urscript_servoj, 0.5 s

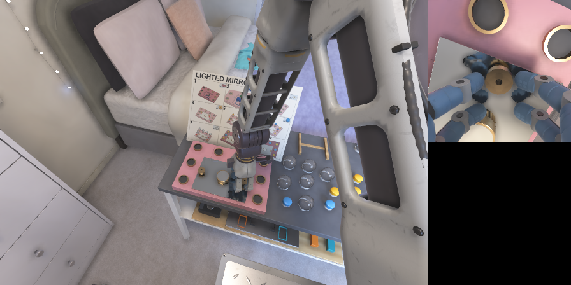R joints -31 43 128 0 10 -171, 601 217 54, 0 0 -100, -92 -38 0, 30, tips 18 -23 146, 18 23 146, -18 23 146, -18 -23 146. Torso joints 485. Base. Camera 247 211 672, 62 18 -76, 28 -96 0
servoj([-0.5447, 0.7450, 2.2295, 0.0048, 0.1675, -2.9921])
rq_move(195)
set_thumb([0.018, -0.023, 0.146])
set_index([0.018, 0.023, 0.146])
set_middle([-0.018, 0.023, 0.146])
set_ring([-0.018, -0.023, 0.146])
set_torso([0.485])
set_base([0.000, 0.000, 0.0000])

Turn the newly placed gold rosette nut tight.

servoj([-0.5430, 0.7467, 2.2224, 0.0060, 0.1729, -2.8728])
rq_move(234)
set_thumb([0.018, -0.017, 0.146])
set_index([0.018, 0.018, 0.146])
set_middle([-0.018, 0.018, 0.146])
set_ring([-0.018, -0.018, 0.146])
